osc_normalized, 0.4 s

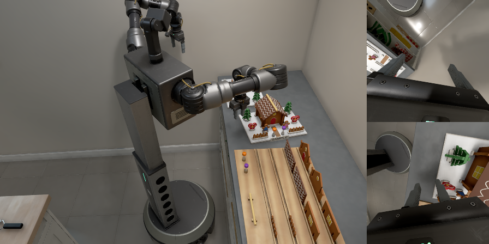R 435 -163 127, 0 0 -100, 99 -10 0, 38. L 442 454 332, 0 0 -100, 0 100 0, 110. Base. Camera -422 -1015 1189, 36 65 -67, 82 -56 -10

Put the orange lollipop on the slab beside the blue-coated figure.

[-0.001, -0.003, 0.000, 0.000, 0.000, 0.000, 0.32, 0.000, 0.000, 0.000, 0.000, 0.000, 0.000, -1.00, 0.000, 0.000, -0.382]
